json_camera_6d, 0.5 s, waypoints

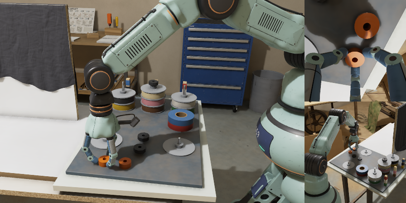R -137 165 782, -1 92 40, -37 37 -85, 31, tips 0 -23 147, 20 12 147, -21 12 147. Base. Camera 554, 2 -91 -41
{"arm": {"position": [-0.137, 0.165, 0.782], "rotation": [0.928, 0.159, -0.337, -0.373, 0.370, -0.851], "gripper": 0.031, "thumb": [0.000, -0.023, 0.147], "index": [0.020, 0.012, 0.147], "middle": [-0.021, 0.012, 0.147]}, "base": [0.000, 0.000, 0.000]}

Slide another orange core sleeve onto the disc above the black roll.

{"arm": {"position": [-0.136, 0.125, 0.797], "rotation": [0.928, 0.158, -0.338, -0.373, 0.370, -0.851], "gripper": 0.014, "thumb": [0.000, -0.014, 0.142], "index": [0.007, 0.004, 0.140], "middle": [-0.008, 0.005, 0.140]}, "base": [0.000, 0.000, 0.000]}
